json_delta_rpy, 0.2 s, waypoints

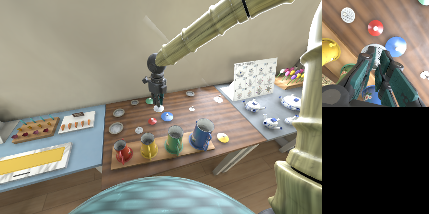R 638 -2 1019, 1 0 -100, 71 -70 1, 11. Base. Camera 132 -3 1489, 70 -2 -71, -3 -100 0

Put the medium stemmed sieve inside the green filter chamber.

{"arm": {"position": {"x": -43.9, "y": -22.7, "z": 8.7}, "rotation": {"roll": -0.2, "pitch": 0.5, "yaw": -0.1}, "grip": 0.07}}
